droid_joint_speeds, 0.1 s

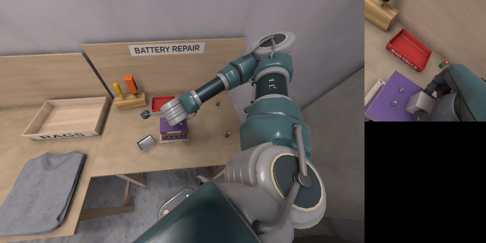R joints 100 58 -124 137 -141 85 -62, 423 -202 149, 0 -1 -100, 87 -50 0, 12, tips 15 27 124, 15 64 125, 7 45 63, -10 42 56, -22 42 51. Torso joints 803. Base. Head -35 56. Camera 112 -45 652, 46 -31 -83, -57 -82 0

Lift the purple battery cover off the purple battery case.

[0.32, 0.46, -0.08, -0.08, 0.13, -0.25, -0.54, 1.00, 0.000, 0.000, 0.000, 0.000, 0.000, 0.000, 0.000, 0.000, 0.000, 0.000, 0.000, 0.000, 0.000, 0.000, 0.000, -0.016, 0.000, 0.000, 0.00, 0.00, 0.00]
